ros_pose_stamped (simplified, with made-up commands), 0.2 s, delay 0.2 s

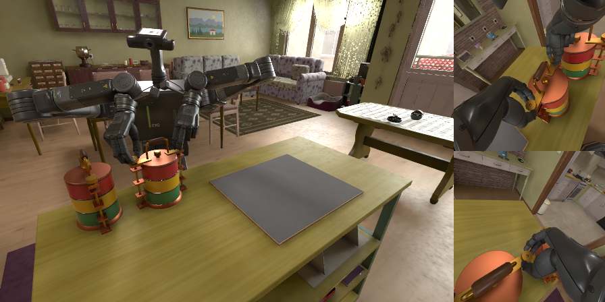R 506 -129 185, 12 17 -98, 83 -56 0, 19, tips 16 29 124, 24 64 125, 6 63 125, -10 43 56, -22 42 51. L 448 17 184, -6 -20 -98, -95 31 0, 19, tips 14 -30 124, 24 -64 125, 6 -65 125, -10 -42 56, -22 -41 51. Base. Camera 1186 -70 508, -85 30 -43, 33 94 1
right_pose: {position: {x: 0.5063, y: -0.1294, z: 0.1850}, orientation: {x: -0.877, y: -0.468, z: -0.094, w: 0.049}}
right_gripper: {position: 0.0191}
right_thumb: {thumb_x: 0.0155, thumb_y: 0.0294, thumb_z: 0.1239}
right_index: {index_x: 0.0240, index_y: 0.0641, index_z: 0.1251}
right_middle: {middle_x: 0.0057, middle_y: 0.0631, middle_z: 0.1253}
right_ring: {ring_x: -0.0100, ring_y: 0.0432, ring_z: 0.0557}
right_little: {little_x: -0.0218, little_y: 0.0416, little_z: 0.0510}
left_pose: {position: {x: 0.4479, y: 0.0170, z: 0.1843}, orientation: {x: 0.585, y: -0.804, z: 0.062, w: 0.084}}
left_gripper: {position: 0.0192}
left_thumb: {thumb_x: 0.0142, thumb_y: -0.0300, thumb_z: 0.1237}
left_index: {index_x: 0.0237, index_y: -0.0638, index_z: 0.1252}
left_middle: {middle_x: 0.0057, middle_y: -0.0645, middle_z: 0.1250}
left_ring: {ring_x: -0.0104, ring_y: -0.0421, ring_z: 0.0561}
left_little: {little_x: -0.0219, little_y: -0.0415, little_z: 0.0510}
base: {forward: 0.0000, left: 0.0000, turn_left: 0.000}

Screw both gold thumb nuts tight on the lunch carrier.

right_pose: {position: {x: 0.5054, y: -0.1291, z: 0.1867}, orientation: {x: -0.847, y: -0.521, z: -0.090, w: 0.055}}
right_gripper: {position: 0.0224}
right_thumb: {thumb_x: 0.0155, thumb_y: 0.0281, thumb_z: 0.1240}
right_index: {index_x: 0.0240, index_y: 0.0662, index_z: 0.1254}
right_middle: {middle_x: 0.0057, middle_y: 0.0640, middle_z: 0.1253}
right_ring: {ring_x: -0.0101, ring_y: 0.0430, ring_z: 0.0556}
right_little: {little_x: -0.0214, little_y: 0.0416, little_z: 0.0510}
left_pose: {position: {x: 0.4478, y: 0.0180, z: 0.1857}, orientation: {x: 0.630, y: -0.770, z: 0.067, w: 0.081}}
left_gripper: {position: 0.0223}
left_thumb: {thumb_x: 0.0140, thumb_y: -0.0280, thumb_z: 0.1236}
left_index: {index_x: 0.0237, index_y: -0.0648, index_z: 0.1252}
left_middle: {middle_x: 0.0057, middle_y: -0.0655, middle_z: 0.1250}
left_ring: {ring_x: -0.0104, ring_y: -0.0411, ring_z: 0.0561}
left_little: {little_x: -0.0213, little_y: -0.0408, little_z: 0.0511}
base: {forward: 0.0000, left: -0.0001, turn_left: 0.000}
